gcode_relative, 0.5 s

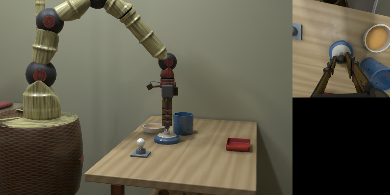R 569 137 967, 1 0 -100, -6 100 0, 32. Camera 635 -1709 1404, -9 98 -17, 100 9 0

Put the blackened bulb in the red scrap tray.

G91 G1 X0.0 Y0.3 Z0.4 A-0.4 B0.2 C55.2 S28.7
